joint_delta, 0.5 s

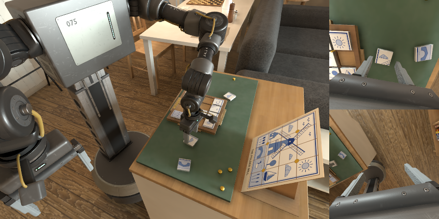R joints 131 43 -129 107 -72 25 148, 498 -359 353, 0 0 -100, 0 -100 0, 110. L joints 81 12 -109 87 -69 -8 -11, 504 103 64, 0 0 -100, 7 -100 0, 62. Torso joints 760. Base. Camera 788 -327 724, -51 51 -70, 75 66 -7

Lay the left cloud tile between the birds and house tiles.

R500500500501500500500500 L468491485459528486469500 B500500500
